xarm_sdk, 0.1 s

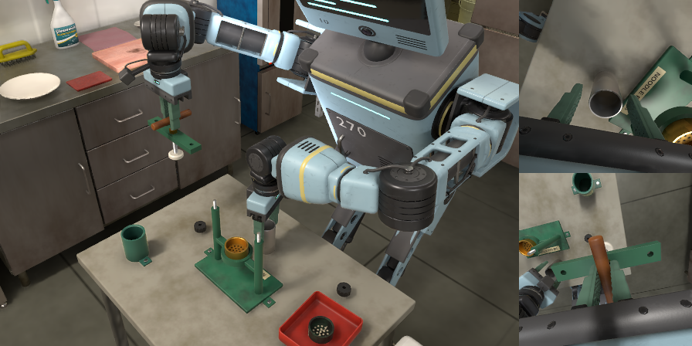R 530 -250 295, 0 -1 -100, 0 -100 1, 16. L 445 -25 67, 0 1 -100, 94 34 1, 65. Base. Camera 1035 571 857, -55 -58 -60, -73 69 0
right.set_servo_cartesian([530.1, -249.5, 295.5, 179.5, 0.2, -0.1])
right.set_gripper_position(120)
left.set_servo_cartesian([445.2, -24.9, 67.0, 179.7, -0.3, 109.9])
left.set_gripper_position(505)
base.move(0.0, 0.0, 0.0)

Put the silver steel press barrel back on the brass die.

right.set_servo_cartesian([529.9, -249.4, 296.3, 179.5, 0.2, -0.1])
right.set_gripper_position(6)
left.set_servo_cartesian([445.2, -24.8, 62.6, 179.7, -0.3, 109.9])
base.move(0.1, 0.0, 0.0)
